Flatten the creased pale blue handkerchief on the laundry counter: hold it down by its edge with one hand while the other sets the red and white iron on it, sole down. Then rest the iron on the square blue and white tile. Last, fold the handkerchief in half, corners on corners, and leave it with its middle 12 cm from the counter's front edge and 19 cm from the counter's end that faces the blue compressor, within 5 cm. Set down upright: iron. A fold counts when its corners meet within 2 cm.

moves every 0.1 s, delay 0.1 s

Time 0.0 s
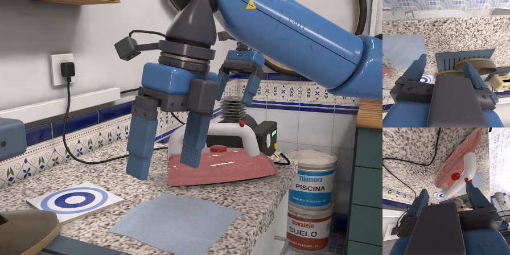C514 R523543497465589469568501426094e617513494 L492544370481598497442486420094e577515384

hold
R501500501501497501500 L502499504499503500500
R502499503504493503500 L504498510497508500500
R503499505507488505500 L506497519495514500500
R504499507509482507500 L509496527493520500500
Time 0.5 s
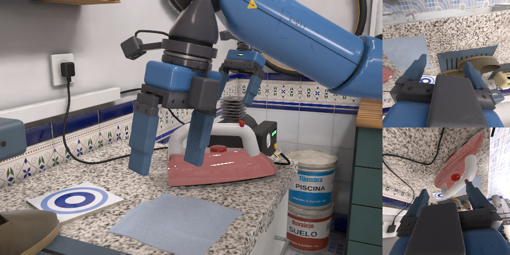C514 R523543498465589471573506432094e617513494 L492544373480598496435484426094e578515385

R504499509511477509500 L511495534491526499500
R505499510513473511500 L513494539489530499500
R506500511515472511500 L514495543489531500500
R506500512516472511500 L514496546489530500500
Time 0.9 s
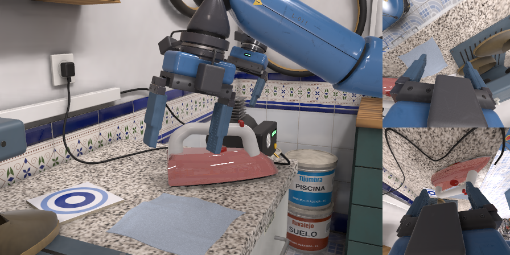C514 R525543502462588473590528466094e620514494 L497542389478597489411476461094e582516389

R506501512516471510500 L515498548489530500500
R506503512516471509495 L515498549490530501500
R506504513516472509500 L515499549490529501500
R507505514516472510460 L515500548490528501492
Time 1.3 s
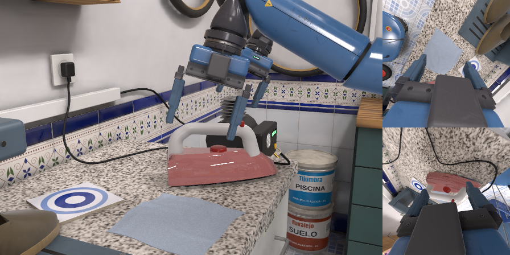C514 R528544508459588477588545515094e623515494 L504540411471595484404473510094e588517392

R508506514517471509460 L514501549490527501500
R508507514518471508460 L514502549491525501487
R507508515518472508460 L514502550491525502500
R508510516518472507460 L514503550491525502497
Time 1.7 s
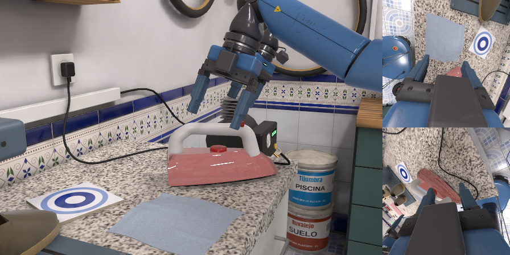C514 R531547514456588481564546562054e627516493 L510541433463591483417476551081e589517395

R508510515518472507460 L515504550490525502500
R507510514518472507468 L514504549490526503500
R508511514519472506500 L514504549490527503500
R508512514519472505500 L514505549489528504500
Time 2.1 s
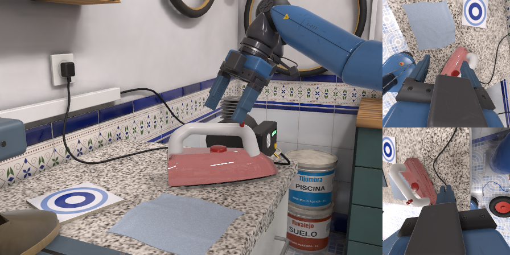C514 R534551521453587486526529592000e630516493 L516543455453587485445484582078e588516401

R506511512517475504500 L513506546489526504500
R505509509515479504500 L511505540491523504500
R504506507511483503500 L508504530493518503500
R503504505508489502500 L506502521496512502500
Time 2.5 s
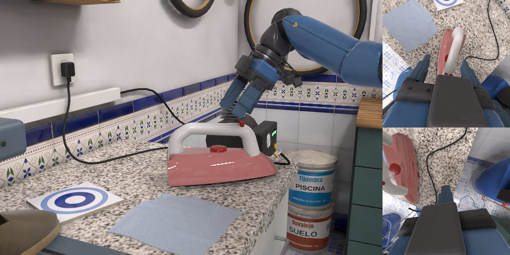C514 R537556526452587490489506599000e633517492 L521545474443582491480497598078e588514408

R501502502504494501500 L503501511498507501500
R500501500 L501500504
L500500500
hold
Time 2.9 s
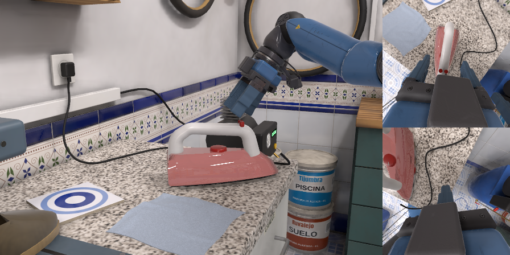C514 R537557527451587490481501598000e633517492 L522545479441581494489500599078e588514411

L500500500500500500491
L495507500
L488517499500499500486
L485523498
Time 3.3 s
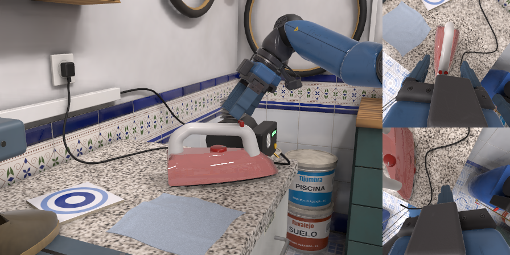C514 R537557527451587490481501598000e633517492 L520548479441581493489500599078e588514411

L485523498
L485520498
L487518498
L488517498
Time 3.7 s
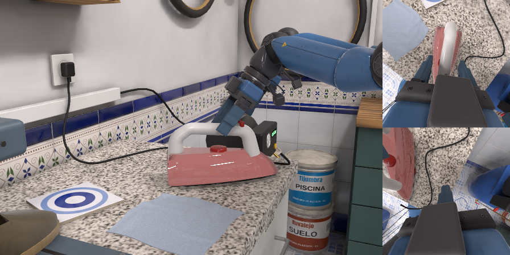C514 R537557527451587490481501598000e633517492 L513558478441581493488500599064e586513411

L489516499
L492511499
L496504500
hold
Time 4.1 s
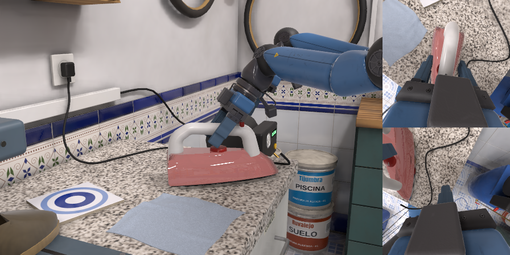C514 R537557527451587490481501598000e633517492 L509564477441581493488500599064e584513412

L501499500500500500460
L501500499500500500460
L500500500500500500460
L500500500500500500460
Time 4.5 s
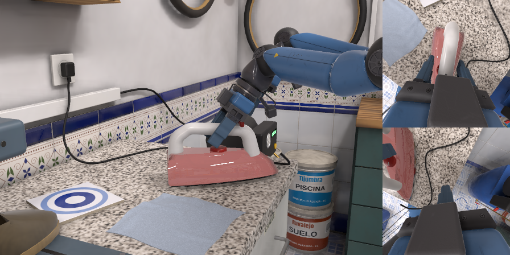C514 R537557527451587490481501598000e633517492 L509564477441581493488500599051e584513412

L500499500500500500460
L500499500501500500466
hold
hold
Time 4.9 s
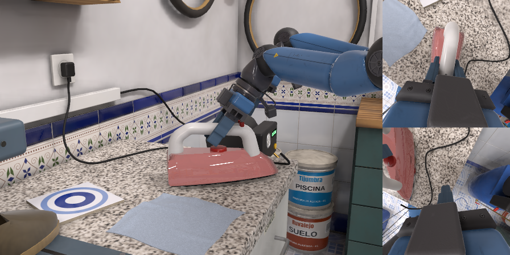C514 R537557527451587490481501598000e633517492 L509564477442581493489500599034e584513412

hold
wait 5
R495500488500497501500 L500482500
R488501474500494501500 L499465499
R484502463500492501500 L494454493
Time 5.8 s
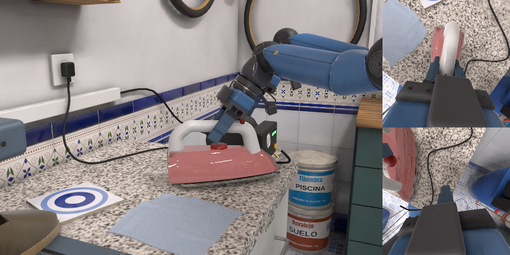C514 R535557524451586488478501598000e633517492 L509560477442581493489500599034e584513412

R481502456500491502500 L490452483500501501500
R480502453499490502500 L483462470500503501500
R479503452499490502500 L476476460501504501500
R479503452499490502500 L473487453500504501500
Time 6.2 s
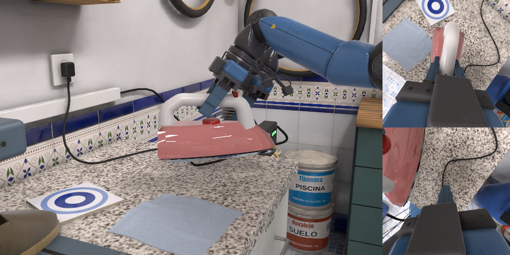C514 R526559504452585481465501594000e631516490 L503544467442582496492500600034e584514409

R479502453499490502500 L473489454500504501500
R479502454499489502500 L476492453500504501500
R480503454498489502500 L479495452500504501500
R480503453498490502500 L482498451500503500500
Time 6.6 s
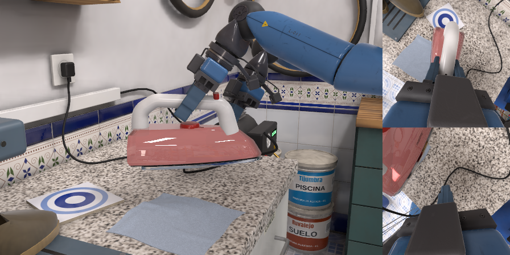C514 R517560483453584473450501587000e625516489 L491542446441581500500500600034e586516399

R480502454499490502500 L484499451500503500500
R480502454499490502500 L485502452499504501500
R480503454499489502500 L487506455499504500500
R480506455499489502500 L492513470
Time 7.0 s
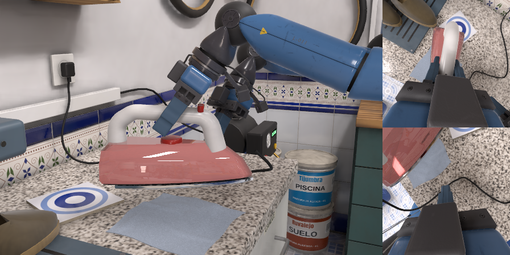C514 R508562462456582464437501578000e615513486 L484545424441581504506500600034e590517392

R480510458499490502500 L497518486500500500500
R482518467499494501500 L501511497
R485526477 L503500501
R488531484
